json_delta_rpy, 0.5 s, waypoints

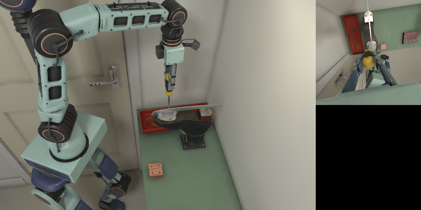R 333 297 1196, 0 -1 -100, 58 -81 1, 32. Base. Camera 539 -384 1891, -23 61 -76, 94 35 0

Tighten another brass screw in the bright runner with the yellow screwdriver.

{"arm": {"position": {"x": 0.9, "y": 0.9, "z": -2.2}, "rotation": {"roll": 0.7, "pitch": -0.3, "yaw": -63.8}, "grip": 0.00}, "base": {"forward": -0.1, "left": -0.1, "turn_left": 0.0}}
